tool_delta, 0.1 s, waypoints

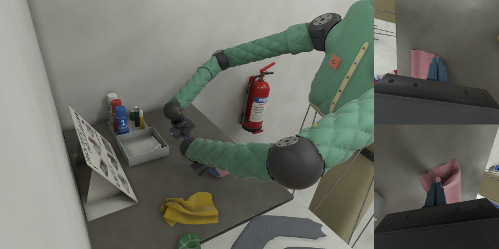R 42 795 1062, 42 90 8, 78 -40 48, 2. L 154 811 857, 57 80 17, -72 59 -37, 2. Base. Camera 838, 2 55 84, 100 -3 0

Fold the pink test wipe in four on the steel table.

R500501489507502479502 L501500500500500500498
